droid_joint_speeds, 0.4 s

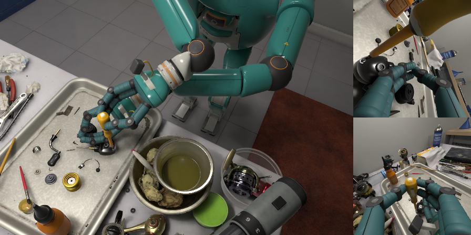R joints 149 17 -114 49 -115 80 14, 783 -19 899, 77 -48 -41, -56 -83 -8, 17, tips 0 -18 145, 12 15 146, -12 16 146. L joints 116 35 -75 70 -155 35 35, 796 -95 782, 81 -46 -35, 1 -60 80, 0, tips 0 7 145, 12 -1 145, -12 -2 146. Torso joints 230. Camera 1026 223 1375, -55 -20 -81, -46 88 9

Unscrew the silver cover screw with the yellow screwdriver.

[-0.01, 0.00, 0.00, -0.01, 0.01, 0.00, -0.02, 0.99, 0.000, 0.000, 0.000, 0.000, 0.000, 0.000, 0.000, 0.000, 0.000, 0.00, 0.00, 0.00, 0.00, 0.00, 0.00, 0.00, 1.00, 0.000, 0.000, 0.000, 0.000, 0.000, 0.000, 0.000, 0.000, 0.000, 0.000]
